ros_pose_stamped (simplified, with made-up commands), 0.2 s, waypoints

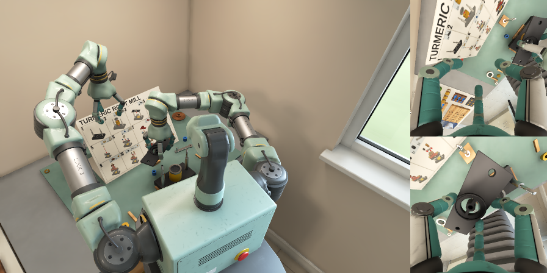R 476 -57 190, 0 0 -100, -79 -61 -1, 62, tips 0 -51 147, 27 18 145, -28 18 145. L 603 100 341, 0 0 -100, -25 -97 0, 68, tips 0 42 146, 36 -21 147, -36 -21 146. Base. Camera -275 223 986, 62 -41 -67, -50 -86 6
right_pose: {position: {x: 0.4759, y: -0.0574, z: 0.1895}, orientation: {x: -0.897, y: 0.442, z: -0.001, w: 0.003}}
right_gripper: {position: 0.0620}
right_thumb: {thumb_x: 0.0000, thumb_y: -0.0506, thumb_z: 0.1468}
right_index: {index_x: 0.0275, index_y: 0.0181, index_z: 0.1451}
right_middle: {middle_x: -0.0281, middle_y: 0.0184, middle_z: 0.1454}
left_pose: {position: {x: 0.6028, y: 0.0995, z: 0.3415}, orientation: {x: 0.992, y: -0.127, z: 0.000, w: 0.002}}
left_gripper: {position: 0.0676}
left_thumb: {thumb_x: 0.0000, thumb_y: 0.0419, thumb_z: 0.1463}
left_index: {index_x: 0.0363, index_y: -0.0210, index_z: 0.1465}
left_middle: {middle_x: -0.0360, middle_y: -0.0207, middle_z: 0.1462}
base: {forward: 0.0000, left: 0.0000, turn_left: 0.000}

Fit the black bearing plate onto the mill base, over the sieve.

right_pose: {position: {x: 0.4271, y: -0.1100, z: 0.1955}, orientation: {x: -0.798, y: 0.603, z: -0.001, w: 0.003}}
right_gripper: {position: 0.0469}
right_thumb: {thumb_x: 0.0000, thumb_y: -0.0265, thumb_z: 0.1425}
right_index: {index_x: 0.0243, index_y: 0.0016, index_z: 0.1420}
right_middle: {middle_x: -0.0262, middle_y: 0.0027, middle_z: 0.1426}
left_pose: {position: {x: 0.6026, y: 0.0991, z: 0.3413}, orientation: {x: 0.992, y: -0.127, z: -0.001, w: 0.002}}
left_gripper: {position: 0.0679}
left_index: {index_x: 0.0367, index_y: -0.0211, index_z: 0.1466}
left_middle: {middle_x: -0.0368, middle_y: -0.0210, middle_z: 0.1462}
base: {forward: -0.0002, left: -0.0002, turn_left: 0.000}
